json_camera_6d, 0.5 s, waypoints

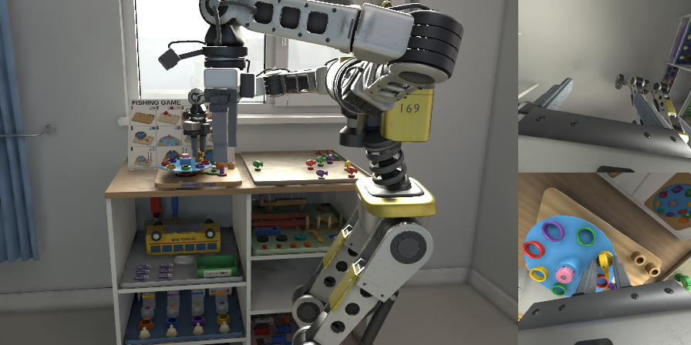R -223 -71 1699, -2 97 25, 60 -19 78, 27. L -52 -42 723, -1 97 24, 6 -24 97, 110. Base. Camera 1197, 1 -97 -24
{"right": {"position": [-0.223, -0.071, 1.699], "rotation": [-0.799, -0.164, 0.579, 0.601, -0.191, 0.776], "gripper": 0.027}, "left": {"position": [-0.052, -0.042, 0.723], "rotation": [-0.998, -0.024, 0.060, 0.064, -0.243, 0.968], "gripper": 0.110}, "base": [0.000, 0.000, 0.000]}

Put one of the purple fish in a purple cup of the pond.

{"right": {"position": [-0.223, -0.081, 1.697], "rotation": [-0.798, -0.167, 0.579, 0.602, -0.192, 0.775], "gripper": 0.027}, "left": {"position": [-0.052, -0.042, 0.723], "rotation": [-0.998, -0.024, 0.059, 0.064, -0.243, 0.968], "gripper": 0.110}, "base": [0.000, 0.000, 0.000]}
